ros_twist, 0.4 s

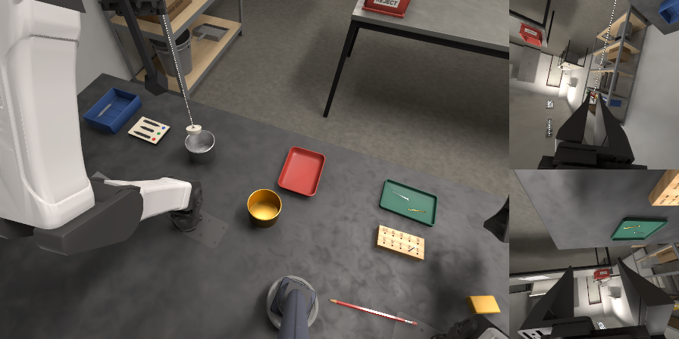R 310 -323 115, 63 26 -73, -38 92 0, 75. L 220 367 414, 81 40 -42, -46 89 -4, 13. Camera -98 32 632, 48 25 -84, 46 -89 0

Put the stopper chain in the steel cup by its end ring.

right_twist: {linear: {x: 0.000, y: 0.000, z: 0.000}, angular: {x: 0.00, y: 0.00, z: 0.00}}
right_gripper: {position: 0.075}
left_twist: {linear: {x: -0.001, y: -0.021, z: -0.044}, angular: {x: -0.07, y: 0.07, z: -0.05}}
left_gripper: {position: 0.012}
